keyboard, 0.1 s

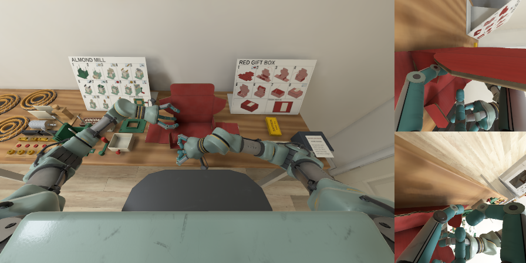R -81 552 269, -67 72 18, -74 -66 -15, 9, tips 0 0 146, 17 9 109, -16 9 109. L -111 514 440, 90 41 14, 31 -83 47, 59, tips 0 39 147, 30 -16 146, -34 -20 147. Base. Head 0 55. Camera 618, 0 82 57, 100 0 0

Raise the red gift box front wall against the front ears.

R> a1 f3 w8 k1 L> z20
